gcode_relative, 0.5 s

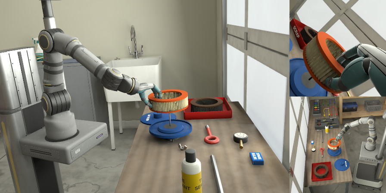R 470 120 169, 23 34 -91, 50 76 41, 22, tips 13 19 104, 18 52 105, 3 53 105. Base. Camera 941 -830 495, -46 85 -27, 89 45 -8

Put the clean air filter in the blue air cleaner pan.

G91 G1 X1.3 Y-0.4 Z-74.7 A0.0 B0.0 C0.0 S7.2
